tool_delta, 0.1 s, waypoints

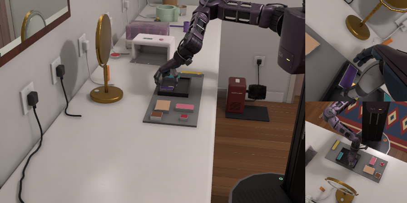R 64 682 1506, -1 100 0, -99 -1 15, 58, tips 13 3 104, 20 75 106, 5 74 106, -8 35 49, -18 34 44. Base. Camera 735, 0 45 89, 100 -1 0

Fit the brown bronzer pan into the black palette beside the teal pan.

R520501484500500500491t500504500i500497500m500498500r500499507l501499506 B500500500
